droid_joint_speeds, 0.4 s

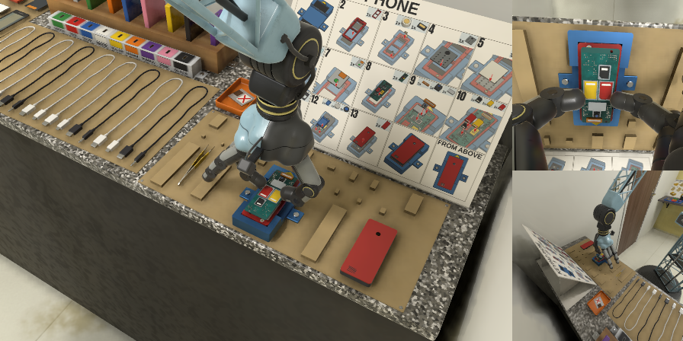R joints 11 50 25 94 -29 43 -99, 773 85 35, -1 0 -100, -60 80 0, 29, tips 0 -27 158, 30 111 168, 0 25 160, -30 111 168. Torso joints 605. Base. Camera 537 -428 673, 26 64 -72, 93 -37 0

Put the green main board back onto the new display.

[0.01, 0.01, 0.01, 0.00, 0.00, -0.01, -0.01, 0.91, 0.000, 0.000, 0.000, 0.000, 0.000, 0.000, 0.000, 0.000, 0.000, 0.000, 0.000, 0.000, 0.000, 0.000, 0.000, 0.000]
